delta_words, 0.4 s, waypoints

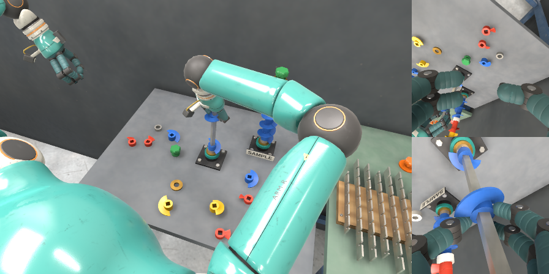R 46 549 625, 21 88 43, -65 -20 73, 18, tips 0 -17 145, 12 21 147, -12 14 145. L -356 484 697, 49 87 -6, -19 18 97, 32, tips 0 25 130, 12 -24 131, -12 -24 130. Base. Camera 763, 2 72 69, 100 -3 0

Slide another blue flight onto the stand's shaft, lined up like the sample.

R down 91 cw 1 close 15t500507498i500488496m500500500 L near 1 ccw 1 open 1t500500500i500500501m500501500 B500500500
